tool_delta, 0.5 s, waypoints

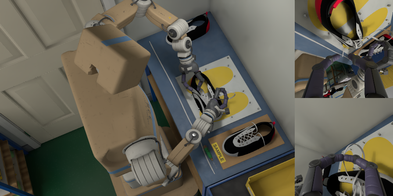R 176 1545 718, 54 24 81, 31 83 -46, 0, tips 0 -7 131, 0 6 130. L 33 1541 743, 20 82 -53, 92 -35 -19, 20, tips 0 19 146, 0 -18 146. Base. Camera 1660, -11 90 41, 99 12 0

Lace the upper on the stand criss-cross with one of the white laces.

R498500500506503501500t500503498i500497498 L500500500500500500499t500499499i500500500 B500500500
